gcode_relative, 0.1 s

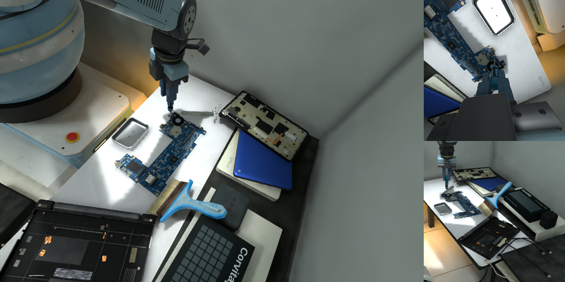R 566 47 141, 0 0 -100, -91 42 0, 17. Camera 796 -333 595, -11 56 -82, 89 43 17

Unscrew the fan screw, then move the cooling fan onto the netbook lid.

G91 G1 X0.0 Y-0.4 Z-1.0 A0.0 B0.0 C0.0 S0.0
